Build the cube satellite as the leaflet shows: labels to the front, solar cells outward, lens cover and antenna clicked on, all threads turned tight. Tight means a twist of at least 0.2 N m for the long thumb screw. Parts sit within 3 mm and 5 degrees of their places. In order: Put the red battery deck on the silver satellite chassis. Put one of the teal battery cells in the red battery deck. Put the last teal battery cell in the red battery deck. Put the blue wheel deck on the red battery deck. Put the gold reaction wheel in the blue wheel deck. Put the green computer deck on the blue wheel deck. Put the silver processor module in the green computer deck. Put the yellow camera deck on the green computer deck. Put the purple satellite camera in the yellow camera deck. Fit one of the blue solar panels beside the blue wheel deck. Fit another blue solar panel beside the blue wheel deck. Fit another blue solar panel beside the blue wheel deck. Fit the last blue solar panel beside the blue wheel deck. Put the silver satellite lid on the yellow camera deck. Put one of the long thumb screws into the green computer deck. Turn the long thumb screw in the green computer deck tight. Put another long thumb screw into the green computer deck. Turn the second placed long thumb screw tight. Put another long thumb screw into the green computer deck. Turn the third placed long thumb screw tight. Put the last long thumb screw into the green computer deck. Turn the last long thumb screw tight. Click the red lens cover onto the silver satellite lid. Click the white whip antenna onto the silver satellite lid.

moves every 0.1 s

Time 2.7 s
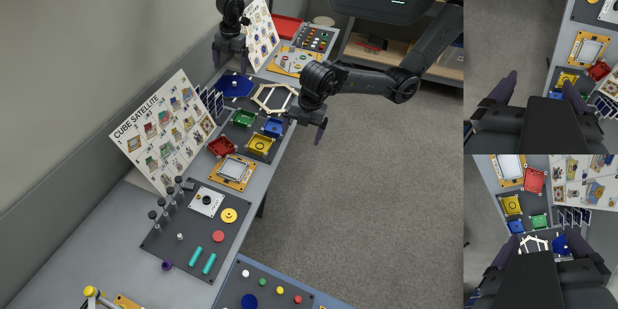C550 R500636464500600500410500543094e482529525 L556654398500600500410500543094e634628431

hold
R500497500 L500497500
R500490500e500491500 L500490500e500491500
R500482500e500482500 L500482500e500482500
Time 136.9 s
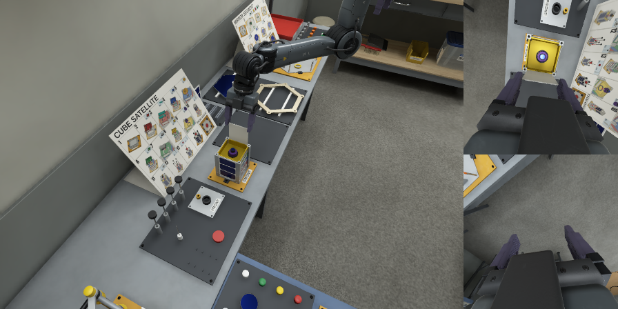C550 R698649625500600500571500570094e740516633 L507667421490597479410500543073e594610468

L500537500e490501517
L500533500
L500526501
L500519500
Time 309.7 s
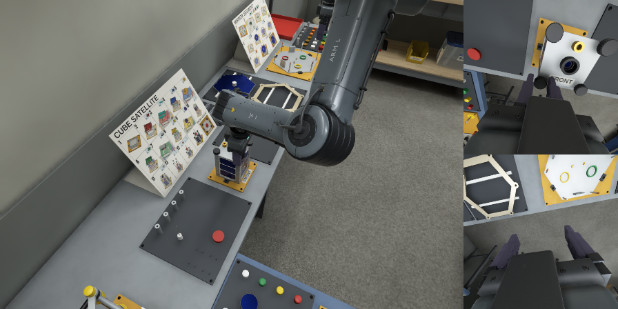C550 R606649558500600500543500590094e642516580 L508680396500600500530500595030e539584332

L500500500500470500500
hold
L500500500500499500500
L500500500500500500470
hold
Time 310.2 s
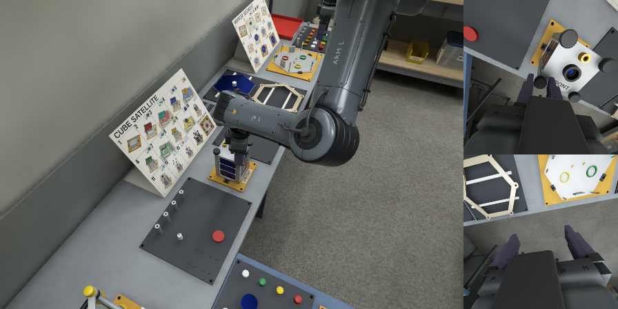C550 R606649558500600500543500590094e642516580 L508680396500600500513500599030e542586332

hold
hold
hold
hold
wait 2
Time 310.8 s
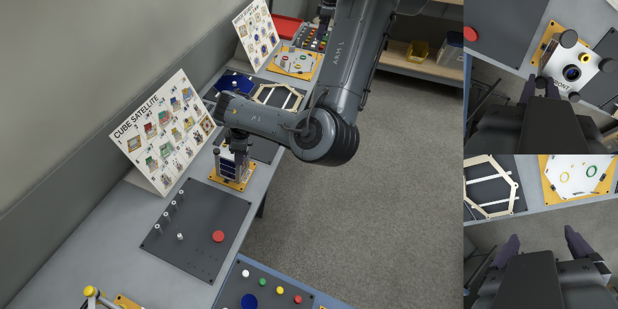C550 R606649558500600500543500590094e642516580 L508680396500600500513500599023e542586332

L500500500500523500500
L500500500500545500500
L500500500500551500500
L500500500500552500500
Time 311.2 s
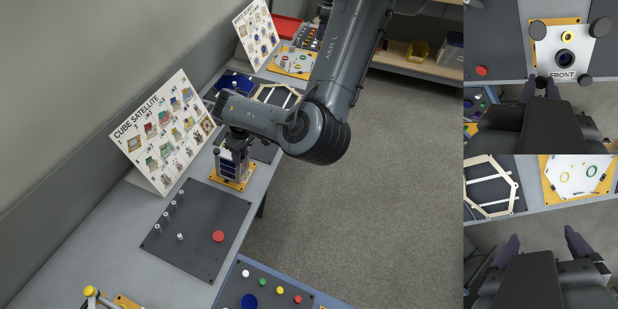C550 R606649558500600500543500590094e642516580 L508680396500600500570500572023e536583331

L500500500500552500500
L500500500500552500500
L500500500500552500500
L500500500500552500500
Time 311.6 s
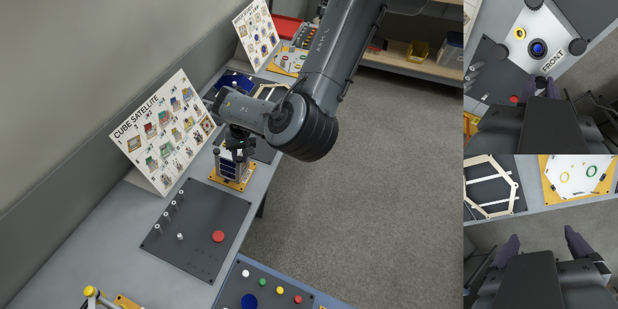C550 R606649558500600500543500590094e642516580 L508680396500600500600500499023e530579330

L500500500500552500500
L500500500500552500500
L499500500500552500500
L499500500500552500500
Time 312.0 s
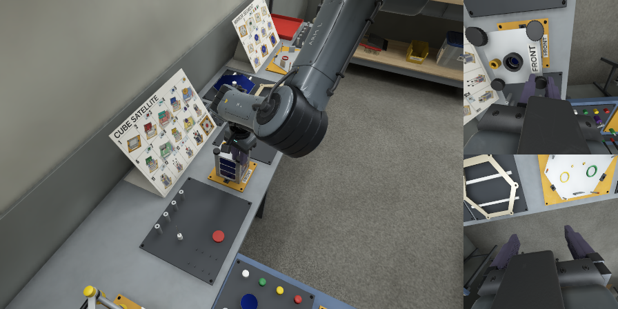C550 R606649558500600500543500590094e642516580 L508680396500600500569500428023e525575331

L499500500500552500500
L499500500500552500500
L499500500500552500500
L499500500500552500500
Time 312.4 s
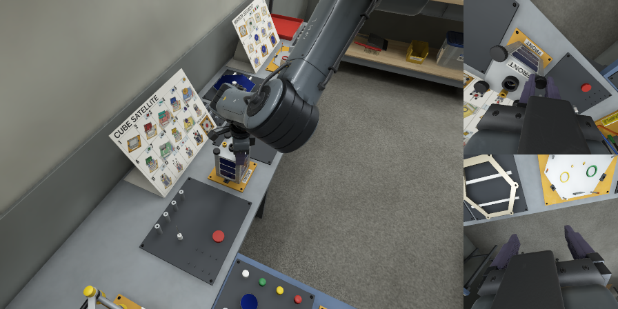C550 R606649558500600500543500590094e642516580 L508680396500600500495500400023e521573331

L499500500500552500500
L499500500500552500500
L499500500500552500500
L499500500500552500500
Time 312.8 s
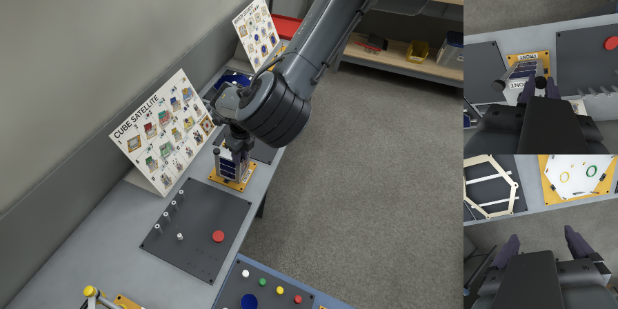C550 R606649558500600500543500590094e642516580 L508680396500600500425500434023e517571332

L499500500500552500500
L499500500500552500500
L499500500500552500500
L500500501500552500500
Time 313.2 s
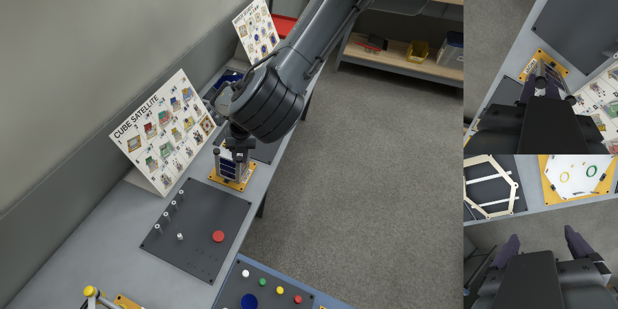C550 R606649558500600500543500590094e642516580 L508680396500600500400500508023e514568333

L500500501500552500500
L500500500500549500510
L500500500500530499507
hold
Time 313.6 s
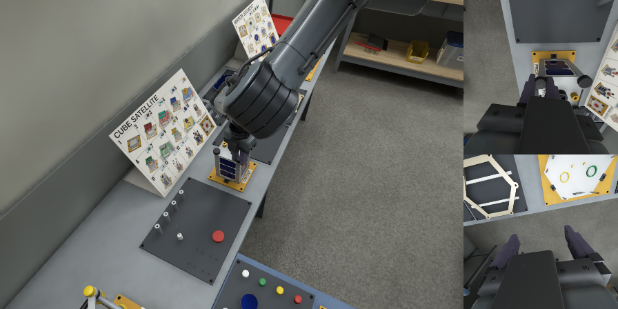C550 R606649558500600500543500590094e642516580 L508680396500600500420500561024e512567334

L500500500500501500500
L500500500
hold
L500500500500496500500
L500500500500478500500
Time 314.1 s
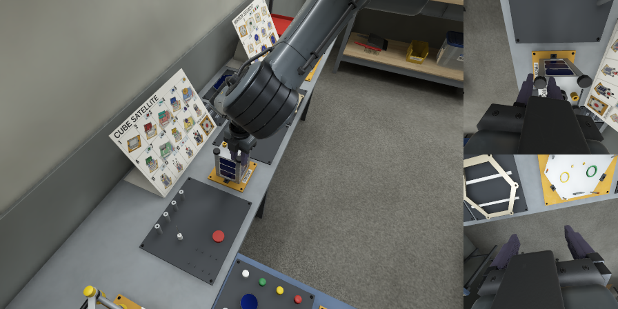C550 R606649558500600500543500590094e642516580 L508680396500600500419500559030e512567334

L500500500500458500500
L500500500500449500500
L500500500500448500500
L500500500500448500500
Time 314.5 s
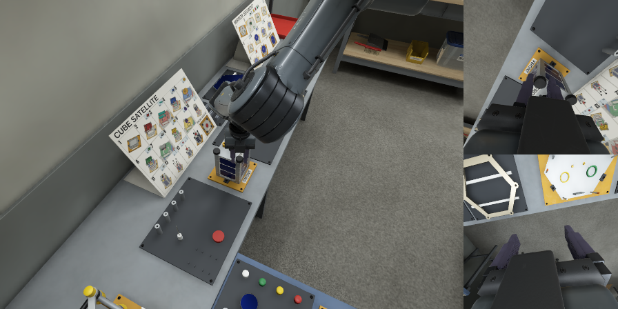C550 R606649558500600500543500590094e642516580 L508680396500600500400500491030e515569333

L500500500500448500500
L500500500500448500500
L500500500500448500500
L500500500500448500500
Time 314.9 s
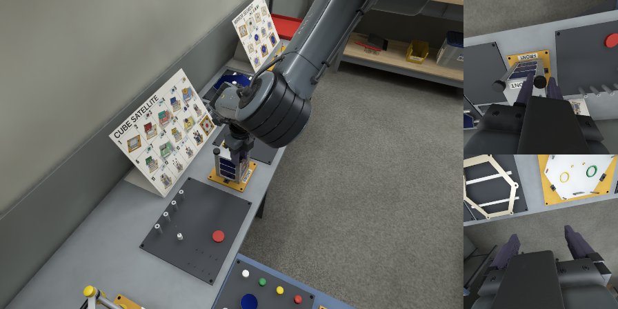C550 R606649558500600500543500590094e642516580 L508680396500600500437500422030e518571332

L500500501500448500500
L500500501500448500500
L500500500499448500500
L500500499499448500500
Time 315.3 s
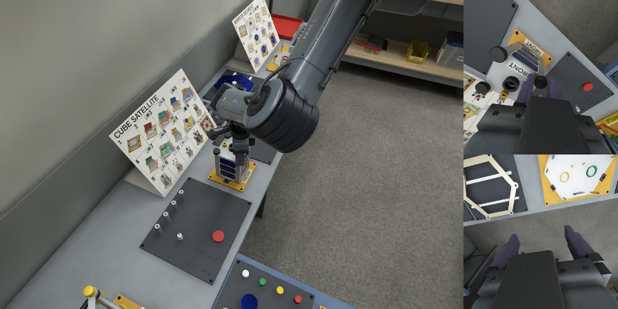C550 R606649558500600500543500590094e642516580 L508680396500600500513500401030e521573331

L500500500500448500500
L500501500500448500500
L500501500500448500500
L500500500500448500500
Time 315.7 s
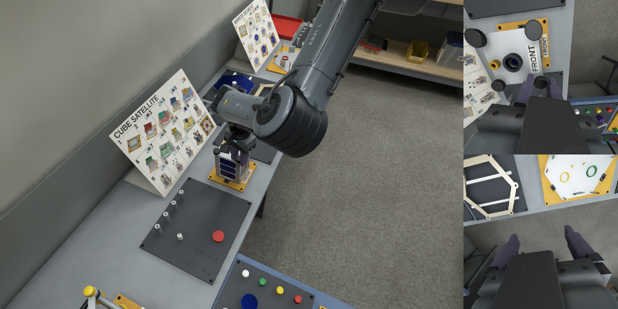C550 R606649558500600500543500590094e642516580 L508681396500600500580500441030e525576331

L500499500500448500500
L500500501500448500500
L500500501500448500500
L500500500500448500500
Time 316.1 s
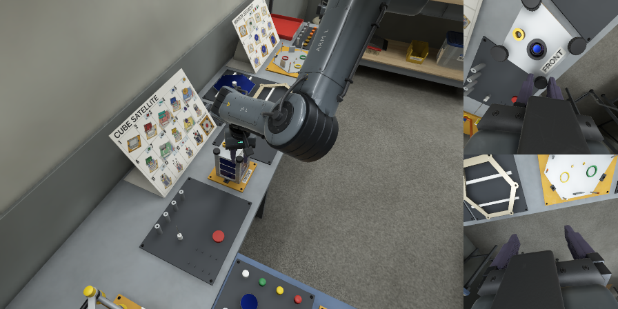C550 R606649558500600500543500590094e642516580 L508680396500600500599500517030e530579330

L500500500500448500500
L500500500500448500500
L500500500500448500500e512509503
L500500500500448500500
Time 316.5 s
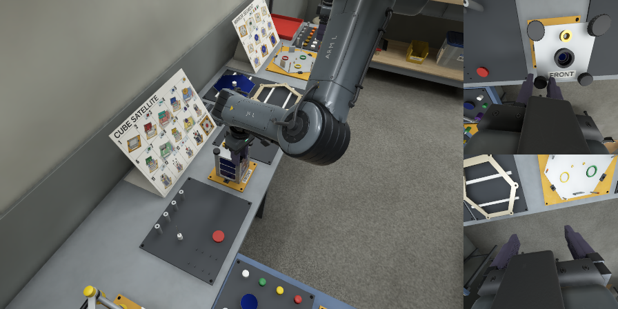C550 R606649558500600500543500590094e642516580 L508680396500600500556500583030e536583331

L500500500500452500500
L501501500500470499500
hold
hold
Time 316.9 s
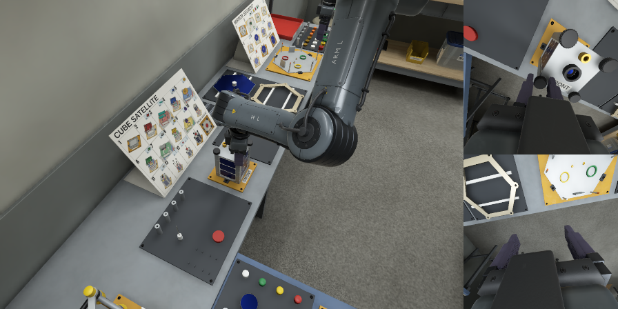C550 R606649558500600500543500590094e642516580 L508681396500600500513500599030e541586332

L500500500500500500470
hold
hold
hold
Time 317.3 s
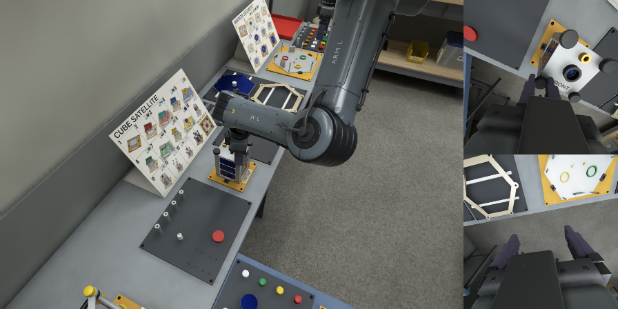C550 R606649558500600500543500590094e642516580 L508681396500600500513500599024e541586332

hold
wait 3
L500500500500523500500
L500500500500545500500
L500500500500552500500
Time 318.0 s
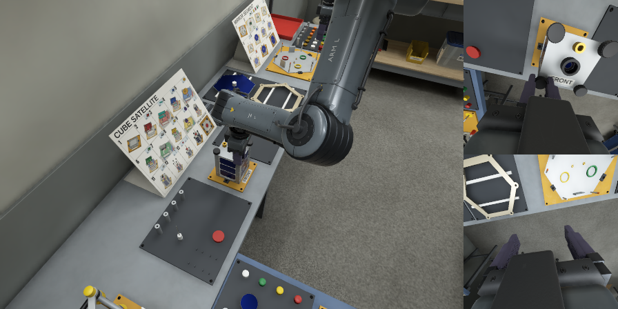C550 R606649558500600500543500590094e642516580 L508681396500600500545500589023e537584332

L500500500500552500500
L500500500500552500500
L500500500500552500500
L500500500500552500500
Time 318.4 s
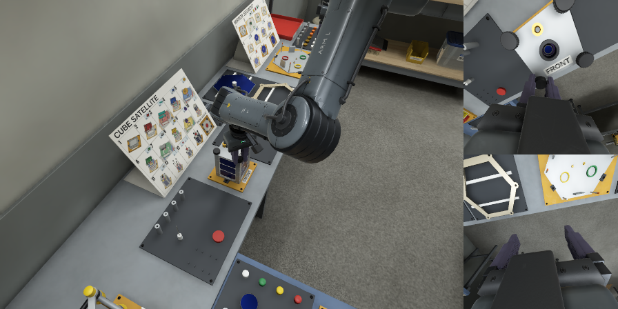C550 R606649558500600500543500590094e642516580 L508681396500600500596500529023e531580331

L500500500500552500500
L500500500501552500500
L500500500501552500500
L499500500500552500500
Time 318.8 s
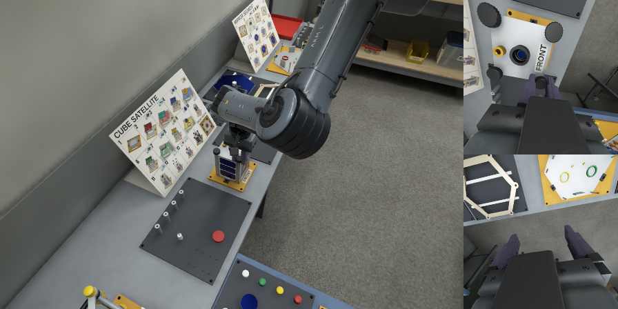C550 R606649558500600500543500590094e642516580 L508681396500600500587500451023e525576331

L499500500500552500500
L499500500500552500500
L499500500500552500500
L499500500500552500500
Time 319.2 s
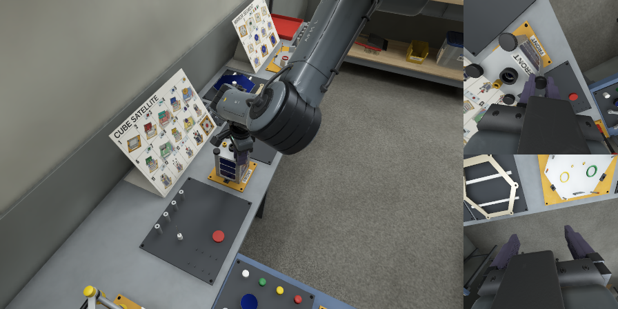C550 R606649558500600500543500590094e642516580 L508681396500600500525500403023e521573331

L499500500500552500500
L499500500500552500500
L499500500500552500500
L499500500500552500500
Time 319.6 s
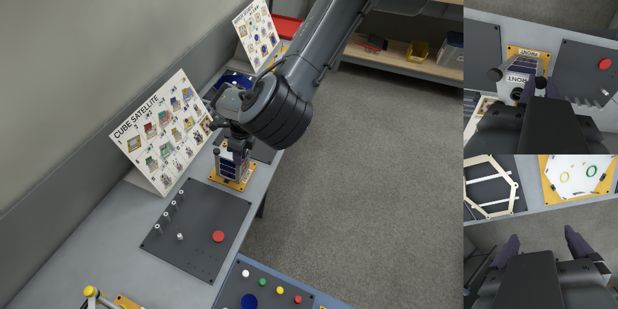C550 R606649558500600500543500590094e642516580 L508681396500600500448500414023e518571332

L499500500500552500500
L499500500500552500500
L499500501500552500500
L499500501500552500500
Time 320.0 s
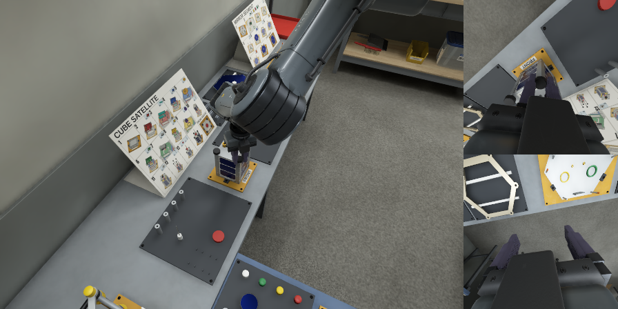C550 R606649558500600500543500590094e642516580 L508681396500600500402500478023e515569333

L499500501500552500500
L500500501500552500500
L500499501500549500510
L500499500500530499507
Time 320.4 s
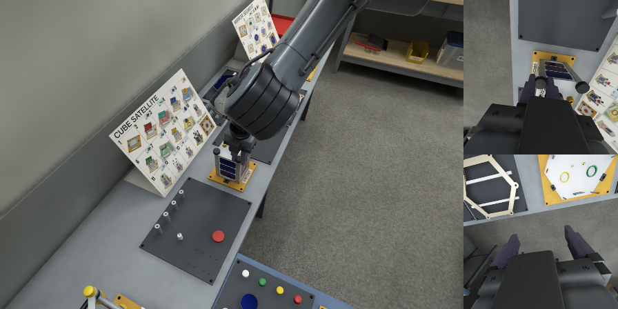C550 R606649558500600500543500590094e642516580 L508681396500600500416500554023e512567334

hold
L500499500500501500500
L500500500
hold
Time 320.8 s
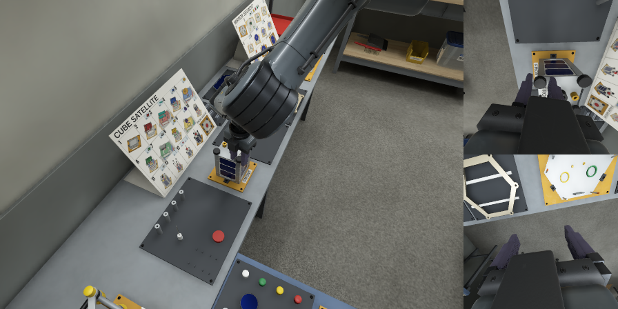C550 R606649558500600500543500590094e642516580 L508680396500600500420500561033e512567334

L500500500500496500500
L500500500500478500500
L500500500500458500500
L501500500500449500500
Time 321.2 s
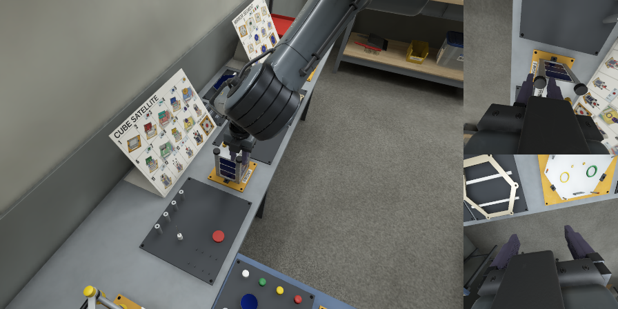C550 R606649558500600500543500590094e642516580 L508681396500600500405500531030e513568333

L500500500500448500500
L500500500500448500500
L500500500500448500500
L500500500500448500500
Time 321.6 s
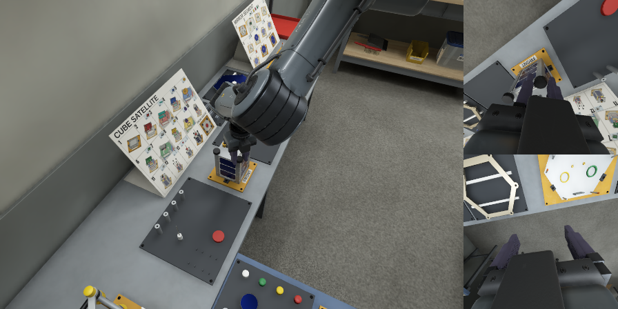C550 R606649558500600500543500590094e642516580 L508680396500600500412500453030e516570332

L500500500500448500500
L500500500500448500500
L500500500500448500500
L500500500500448500500
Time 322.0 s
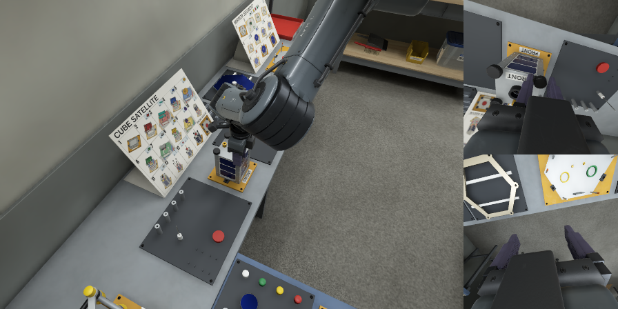C550 R606649558500600500543500590094e642516580 L508680396500600500473500404030e519572331

L500500500500448500500
L500500500500448500500
L500500500500448500500
L500500500500448500500
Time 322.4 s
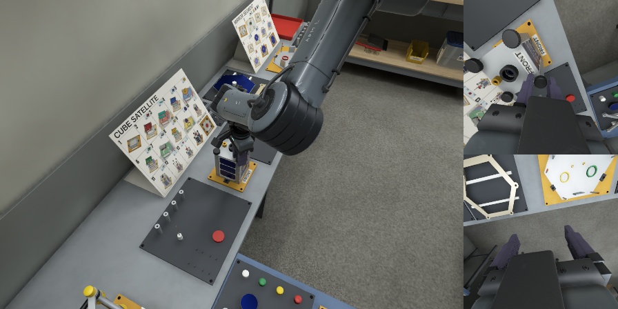C550 R606649558500600500543500590094e642516580 L508680396500600500551500414030e523574330

L500501500500448500500
L500501500499448499500
L500500500500448499500
L500499501500448500500
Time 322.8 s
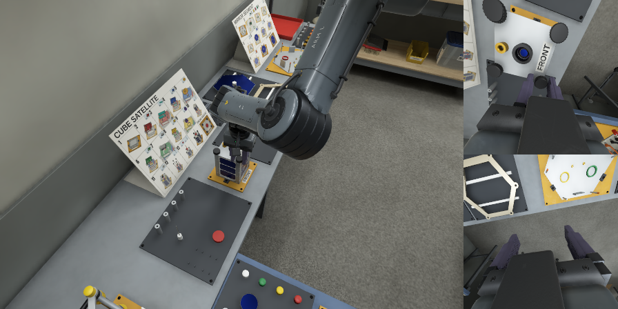C550 R606649558500600500543500590094e642516580 L508681396500600500597500477030e527577330

L500500500499448500500
L500500500500448500500
L500500500500448500500
L500500500500449500500
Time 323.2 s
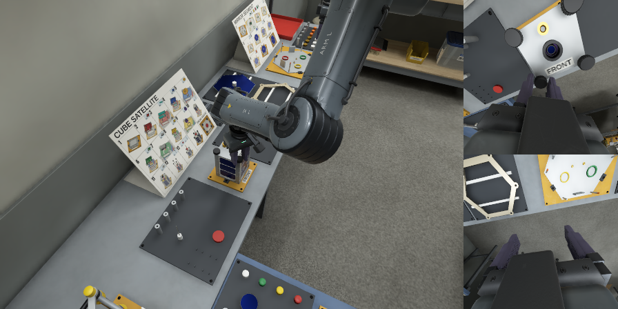C550 R606649558500600500543500590094e642516580 L508680396500600500584500554030e533581331

L500500501500449500500
L500500500499448500500
L500500500499451500500
L500501500500470500500
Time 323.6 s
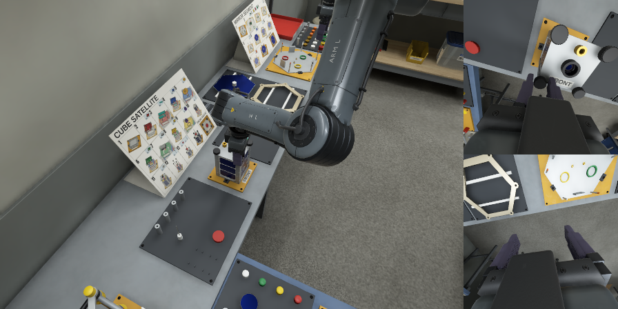C550 R606649558500600500543500590094e642516580 L508680396500600500522500598030e540586332

hold
hold
L500499500500500500470
hold
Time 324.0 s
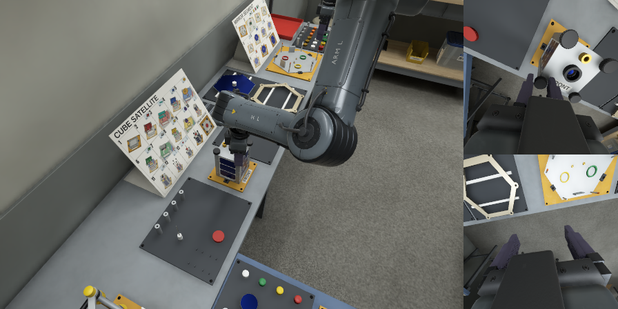C550 R606649558500600500543500590094e642516580 L508680396500600500513500599030e541586332

L500500500
hold
hold
hold
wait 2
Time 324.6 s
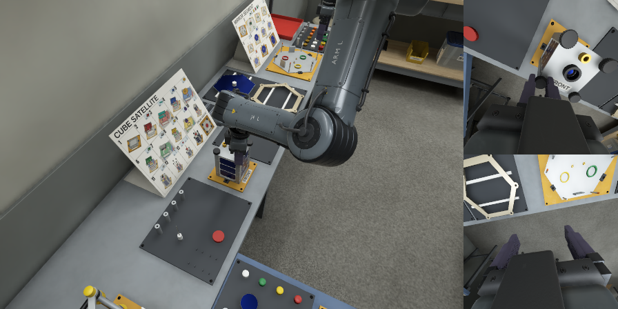C550 R606649558500600500543500590094e642516580 L508680396500600500513500599024e541586332

L500501500500523500500
L500501500500545500500
L500501500500551500500
L500500500500552500500
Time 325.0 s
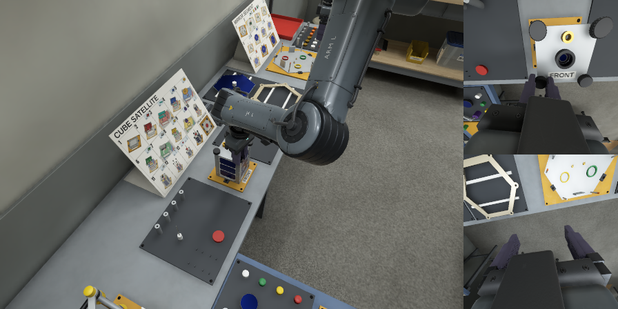C550 R606649558500600500543500590094e642516580 L508680396500600500569500572024e536583331

L500500500500553500500
L500500500500553500500
L500500500500552500500
L500500500500552500500
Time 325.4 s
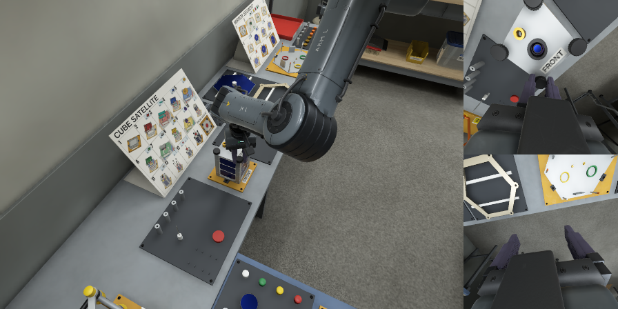C550 R606649558500600500543500590094e642516580 L508680396500600500600500499024e529579331

L500500500500552500500
L500500500500552500500
L499500500500552500500
L499500500500552500500
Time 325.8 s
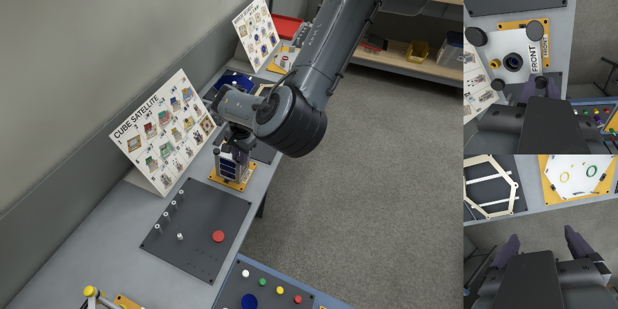C550 R606649558500600500543500590094e642516580 L508680396500600500569500427024e524575331

L499500500500552500500
L499500500500552500500
L499500500500552499500
L499500500500552499500
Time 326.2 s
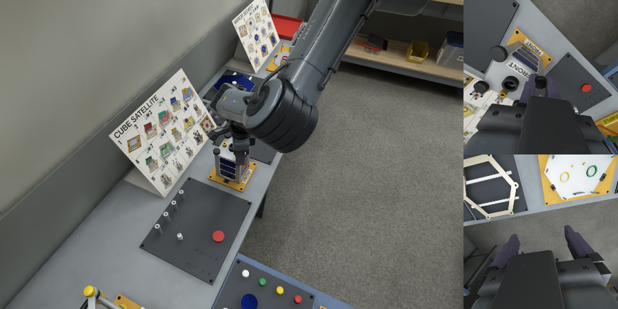C550 R606649558500600500543500590094e642516580 L508680396500600500495500400024e520573331

L499500500500552500500
L499500500500552500500
L499500500500552500500
L499500500501552500500
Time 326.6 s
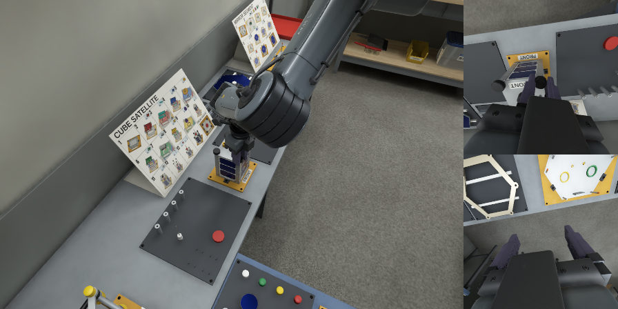C550 R606649558500600500543500590094e642516580 L508681396500600500425500434024e517571332

L499500500501552500500
L499500501500552500500
L499500501500552500500
L499500501500552500500
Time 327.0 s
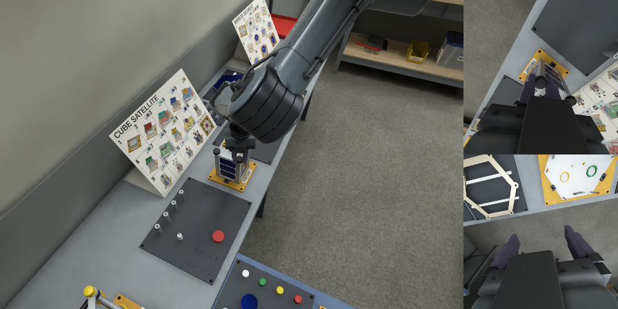C550 R606649558500600500543500590094e642516580 L508681396500600500400500508024e514569333

L500500501500552500500
L500500501500548500510
L500500501500530500506
L500500501500511500500
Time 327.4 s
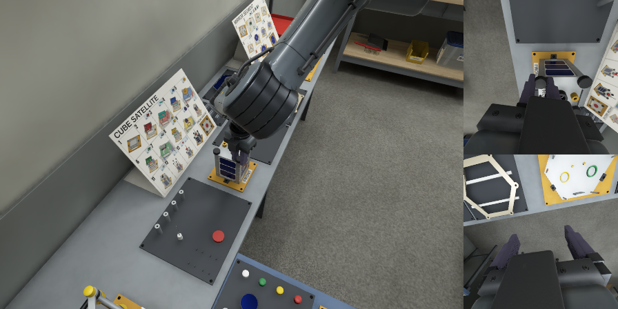C550 R606649558500600500543500590094e642516580 L508681396500600500420500560024e512567334

hold
hold
L500500500
L500500499500496500500
